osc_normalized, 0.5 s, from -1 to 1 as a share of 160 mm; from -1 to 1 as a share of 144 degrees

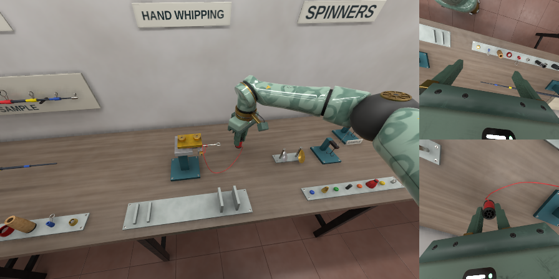R 591 -190 83, 0 0 -100, -58 81 0, 26. L 374 430 283, 0 0 -100, 0 100 0, 110. Base. Head -8 45. Camera 176 -11 525, 70 -10 -71, -14 -99 0

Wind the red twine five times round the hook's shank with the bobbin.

[0.039, 0.393, 0.319, 0.000, -0.002, 0.351, 0.70, 0.000, 0.000, 0.000, 0.000, 0.000, 0.000, -1.00, 0.000, 0.000, 0.000, 0.000, 0.000]
